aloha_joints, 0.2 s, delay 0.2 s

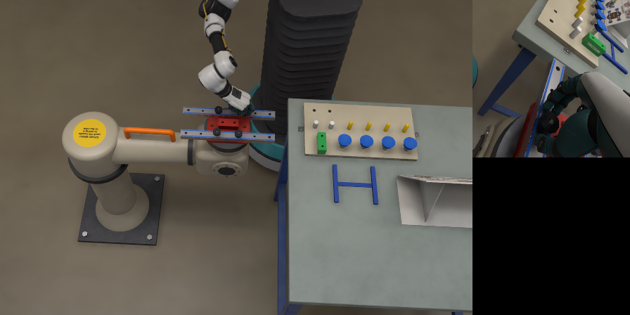R joints 8 43 97 77 -88 -66, 400 -356 909, 1 -1 -100, 28 96 -1, 33, tips 15 23 124, 24 71 126, 7 72 125, -10 40 66, -22 39 59. Torso joints 441. Base. Camera 1456 -541 2524, -47 8 -88, 13 99 2
[0.133, 0.750, 1.685, 1.348, -1.530, -1.159, 0.34, 0.015, 0.023, 0.124, 0.024, 0.071, 0.126, 0.007, 0.072, 0.125, -0.010, 0.040, 0.066, -0.022, 0.039, 0.059, 0.441, 0.000, 0.000, 0.000]

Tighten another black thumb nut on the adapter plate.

[0.323, 0.624, 1.505, 1.279, -1.888, -1.549, 0.27, 0.016, 0.029, 0.123, 0.024, 0.066, 0.125, 0.007, 0.068, 0.125, -0.010, 0.040, 0.066, -0.021, 0.039, 0.060, 0.441, 0.000, 0.000, 0.000]
